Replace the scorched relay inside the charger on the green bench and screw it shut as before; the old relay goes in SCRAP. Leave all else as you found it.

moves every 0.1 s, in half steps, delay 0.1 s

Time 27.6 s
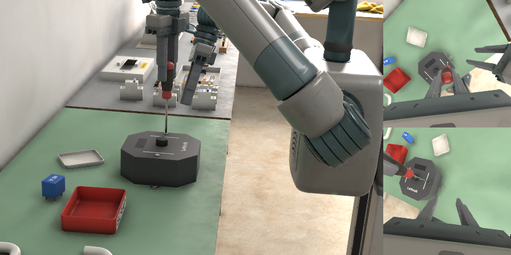C520 R499639671475591468489531595058e572585755 L487612643501600501530499595028e508528561

L504502496498346500500e574458541
L504502496498344500500
L506498495498352500500
L506490495498390500500
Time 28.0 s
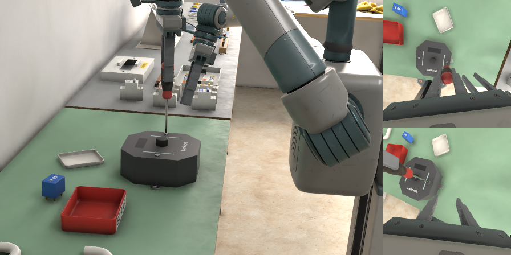C520 R499639671476591468490531595058e572585755 L487612642500600501459499591028e520521567

L504480496498444500500e515494513
L502478496498520500500e451522477
L500482498500584500500e416542460
L498492498500626500500
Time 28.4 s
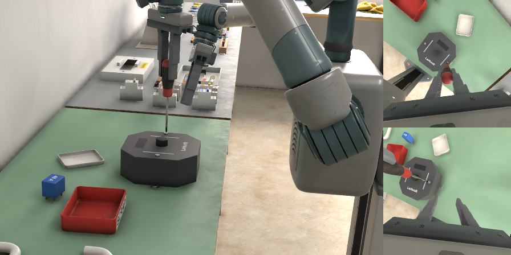C520 R500639671475591468489531595058e572585755 L487610642500600500437500578028e518521565

L496496498502644500500
L500498500500648500500
L502498502500650500500
L502498500500652500500
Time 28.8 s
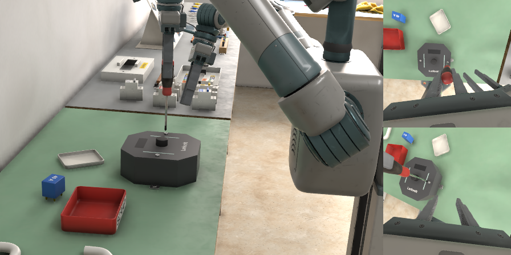C520 R499639671475591468490531595058e572586755 L487610643500600500519500598028e505530560

L502498500502652500500e441556490
L500498500502652500500
L502500500502652500500
L504500502500652500500
